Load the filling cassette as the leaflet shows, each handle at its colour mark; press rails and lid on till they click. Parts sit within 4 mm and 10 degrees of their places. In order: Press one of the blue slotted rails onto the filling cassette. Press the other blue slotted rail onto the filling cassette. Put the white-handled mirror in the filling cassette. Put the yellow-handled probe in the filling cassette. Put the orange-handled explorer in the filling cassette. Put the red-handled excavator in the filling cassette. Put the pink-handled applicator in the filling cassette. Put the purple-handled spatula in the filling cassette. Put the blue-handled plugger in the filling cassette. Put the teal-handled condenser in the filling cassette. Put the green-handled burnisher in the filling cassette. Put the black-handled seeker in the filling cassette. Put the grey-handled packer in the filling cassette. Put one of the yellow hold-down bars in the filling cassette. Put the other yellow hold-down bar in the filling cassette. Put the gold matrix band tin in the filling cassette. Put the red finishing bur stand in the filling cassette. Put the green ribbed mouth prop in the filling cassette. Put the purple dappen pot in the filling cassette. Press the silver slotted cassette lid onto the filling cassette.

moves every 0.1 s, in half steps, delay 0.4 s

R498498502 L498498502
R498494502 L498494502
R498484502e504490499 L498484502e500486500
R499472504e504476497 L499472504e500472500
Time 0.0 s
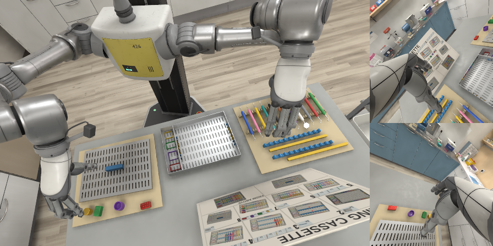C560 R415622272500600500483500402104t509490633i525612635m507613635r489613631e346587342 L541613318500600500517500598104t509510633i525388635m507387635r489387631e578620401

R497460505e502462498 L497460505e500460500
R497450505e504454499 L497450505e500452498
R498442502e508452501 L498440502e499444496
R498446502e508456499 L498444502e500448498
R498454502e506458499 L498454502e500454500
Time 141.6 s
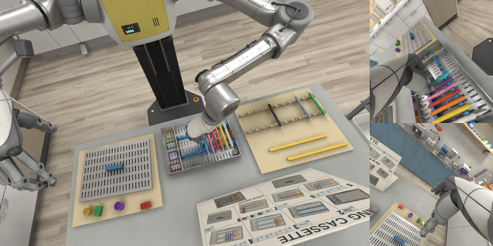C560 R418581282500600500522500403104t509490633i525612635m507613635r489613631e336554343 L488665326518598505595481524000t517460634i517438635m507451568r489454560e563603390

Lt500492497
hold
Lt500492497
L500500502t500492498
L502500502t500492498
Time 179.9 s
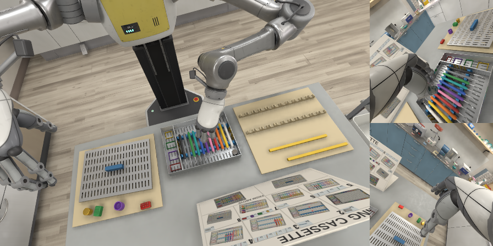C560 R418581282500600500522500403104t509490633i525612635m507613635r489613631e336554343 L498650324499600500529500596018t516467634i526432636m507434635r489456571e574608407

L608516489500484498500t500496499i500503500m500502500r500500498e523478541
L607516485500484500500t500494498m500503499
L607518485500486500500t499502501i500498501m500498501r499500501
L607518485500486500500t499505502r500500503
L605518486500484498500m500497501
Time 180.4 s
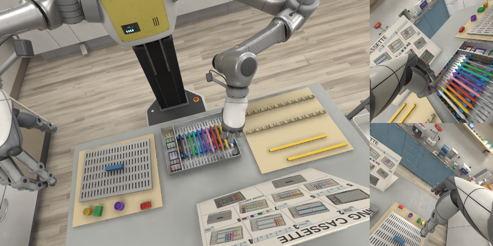C560 R418581283500600500522500403104t509490633i525612635m507613635r489613631e336554343 L523652322500600500510500600010t517462633i525436635m507437635r490456570e580604418

L605520488500484498500
L605518486498484498500
L605518486498484498500
L607518485500484498500
L607518485500486498500
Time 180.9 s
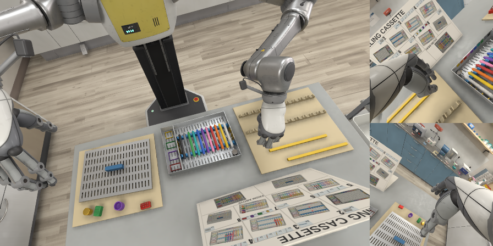C560 R418581283500600500522500403104t509490633i525612635m507613635r489613631e336554343 L551657317499600501497499600014t516464634i525434636m507435635r489456571e583601426

L605516486498486498500e496502489
L601516486498486498500e495502481
L587514489500486498500
L564510493500490498500
L534504496
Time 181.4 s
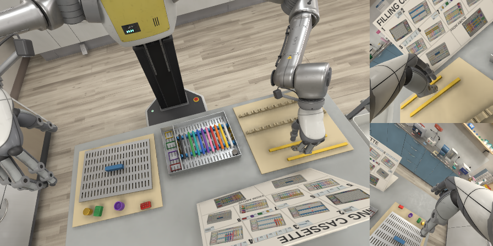C560 R418581282500600500522500403104t509490633i525612635m507613635r489613631e336554343 L580663313499600501483499599014t516464634i525434636m507434635r489456571e584601427

hold
hold
hold
hold
hold
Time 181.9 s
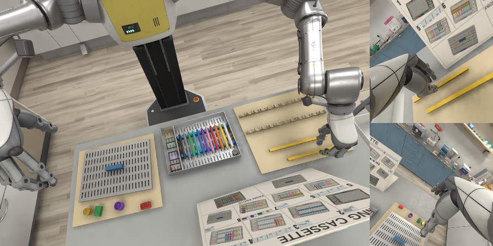C560 R418581282500600500522500403104t509490633i525612635m507613635r489613631e336554343 L594666311499600501477499597014t516464634i525434636m507434635r489456571e583602424

L496496501
hold
L496496501
hold
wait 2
L498518502
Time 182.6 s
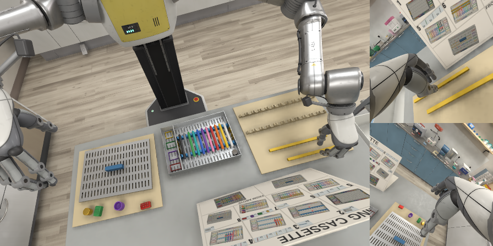C560 R418581283500600500522500403104t509490633i525612635m507613635r489613631e336554343 L594665311500600500477500597014t516464634i525434636m507434635r489456571e583602424

L498536500498498500500
L498538500
L498524500
L498514502
L498508502t500498500i500503500m500502500
L498506502t501495500i500506500m500505500
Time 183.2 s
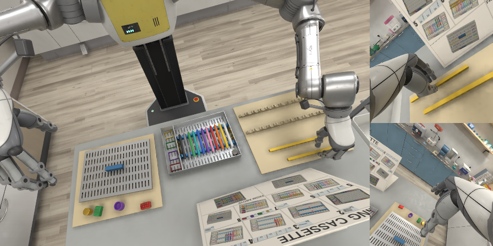C560 R418581283500600500522500403104t509490633i525612635m507613635r489613631e336554343 L594671311500600500476500597014t516464634i525434636m507434635r489456571e582605423

L496506503t501495500i500506500m500505500
Lt501495500i500507499m500505500
Lt500498499i500505499m500501499
Lt501494498i499504498m500503498r500500499
Lt501490497i499505498m500504498r500500497
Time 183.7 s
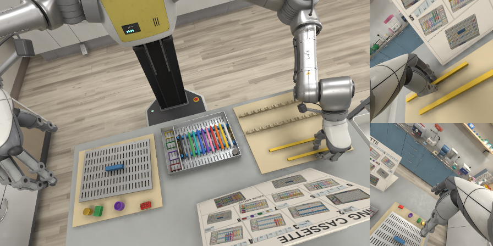C560 R418581283500600500522500403104t509490633i525612635m507613635r489613631e336554343 L594674311500600499476501597008t516462635i526438636m507438636r489456571e581607423

Lt501490497
Lr500500497
Lt501491497r500500497
L498498500
L498490500t501491497r500500497
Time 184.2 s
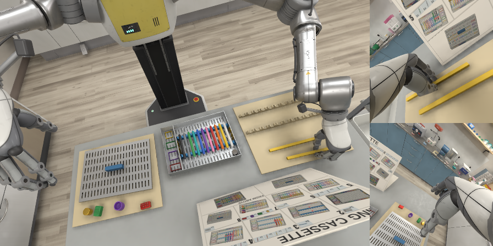C560 R418581283500600500522500403104t509490633i525612635m507613635r489613631e336554343 L594674311500600500476500597006t517462635i526440636m507439635r489456569e581607423

L498476502
L494460503r500499497
L483450505
L465448508
L433464514t501491498m499504498r500499498
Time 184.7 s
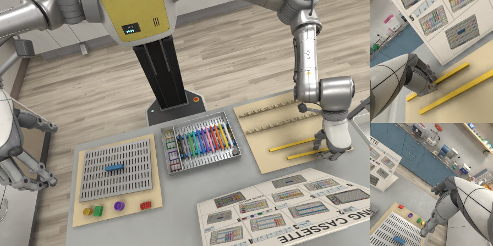C560 R418581282500600500522500403104t509490633i525612635m507613635r489613631e336554343 L594672311500600500476500597006t517461634i526440636m507439635r489456565e582606423

L406486521e503498508
L390500523
L388500524
L388500522
L388502522
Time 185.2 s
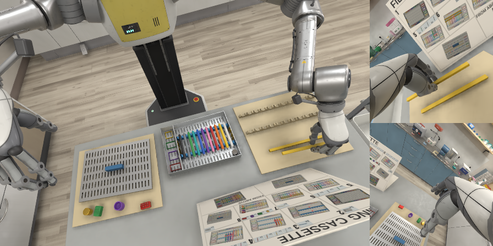C560 R418581283500600500522500403104t509490633i525612635m507613635r489613631e336554343 L579663314500600499476501597006t517462635i526440636m507439635r489454561e583602427

L388502522
L390500523502502500500
L390500523
L388500524e478530465
L388502524e475532462
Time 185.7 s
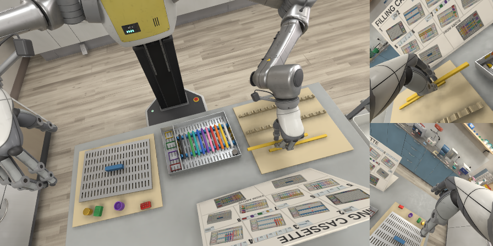C560 R418581283500600500522500403104t509490633i525612635m507613635r489613631e336554343 L553664318500600499475501597006t517461635i526440636m507439635r489454561e582608427

L390502521e467536453
L390502521e463540452
L390500521e458540448
L390502523e452542445
L394500523e448540444
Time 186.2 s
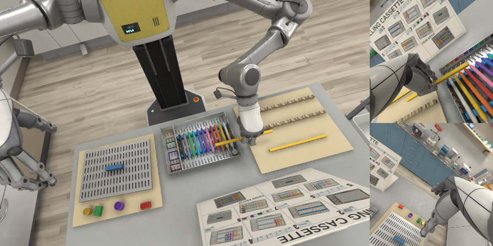C560 R418581283500600500522500403104t509490633i525612635m507613635r489613631e336554343 L525664324500600500476501597006t517461635i526440636m507439635r489454561e576617418

L410498520e453532451
L432500516e461524462
L461500509
hold
L500498502
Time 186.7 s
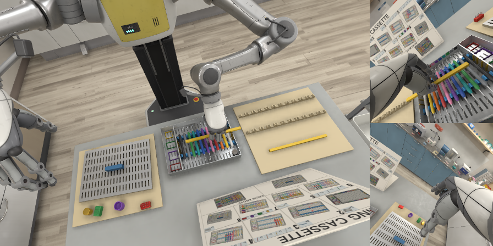C560 R418581282500600500522500403104t509490633i525612635m507613635r489613631e336554343 L498665329500600500476500597006t517461635i526440636m507439635r489454561e564627405

hold
hold
hold
hold
L502500502
